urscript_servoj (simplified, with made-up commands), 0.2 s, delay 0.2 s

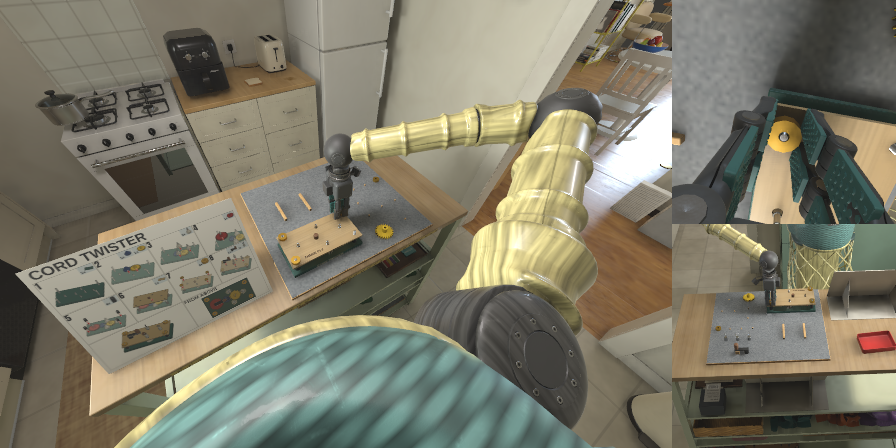R joints 114 74 53 124 -92 -75 150, 572 -392 988, 0 0 -100, -98 20 0, 23. Torso joints 748. Base. Head -36 50. Camera 113 -47 1592, 52 -38 -76, -59 -81 0
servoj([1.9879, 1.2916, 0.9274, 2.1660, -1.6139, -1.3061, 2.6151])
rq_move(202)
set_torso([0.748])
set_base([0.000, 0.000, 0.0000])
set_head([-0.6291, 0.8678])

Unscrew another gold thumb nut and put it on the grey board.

servoj([1.9782, 1.2909, 0.9336, 2.1650, -1.6150, -1.3045, 2.0207])
rq_move(255)
set_torso([0.750])
set_base([0.000, 0.000, 0.0003])
